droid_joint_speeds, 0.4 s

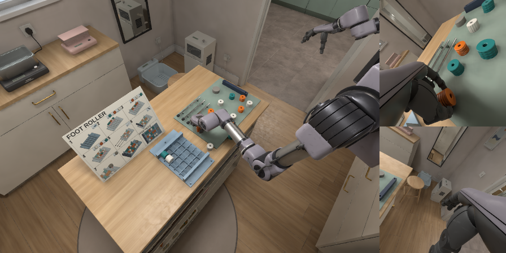R joints -30 114 127 40 -34 81, 487 -386 1201, 0 0 -100, 100 0 0, 96, tips 15 -12 123, 26 105 124, 5 106 125, -16 106 122, -40 102 103. L joints 6 4 85 9 -53 -18, 520 293 882, 4 10 -99, -97 24 -2, 18, tips 15 -23 124, 22 -68 125, 5 -45 63, -12 -43 55, -28 -40 51. Torso joints 781. Base. Camera -32 679 1837, 50 -29 -81, -50 -86 0

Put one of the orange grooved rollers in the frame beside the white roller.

[0.00, 0.00, 0.00, 0.00, 0.00, 0.00, 0.00, 0.000, 0.000, 0.000, 0.000, 0.000, 0.000, 0.000, 0.000, 0.000, 0.000, 0.000, 0.000, 0.000, 0.000, 0.000, 0.10, 0.25, 0.02, 0.64, -0.31, 0.08, 0.97, 0.000, 0.000, 0.000, 0.000, 0.000, 0.000, 0.000, 0.000, 0.000, 0.000, 0.000, 0.000, 0.000, 0.000, 0.000, 0.000, 0.000, 0.000, 0.000]
